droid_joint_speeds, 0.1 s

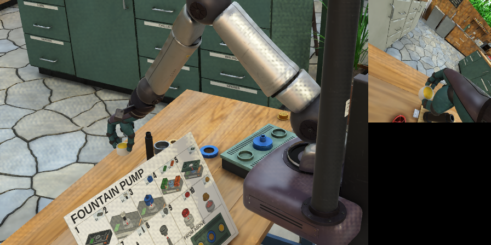R joints -18 46 -10 98 114 3 -106, 626 108 132, 1 0 -100, 99 10 1, 31, tips 14 23 124, 24 69 126, 5 69 125, -9 35 65, -19 35 60. Torso joints 742. Base. Camera -495 982 1017, 61 -61 -50, -73 -68 -4

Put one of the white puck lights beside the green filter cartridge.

[0.14, -0.33, -0.36, 0.65, -0.15, 0.84, -0.67, 0.83, 0.000, 0.000, 0.000, 0.000, 0.000, 0.000, 0.000, 0.000, 0.000, 0.000, 0.000, 0.000, 0.000, 0.000, 0.000, -0.001, 0.000, 0.000, 0.00]
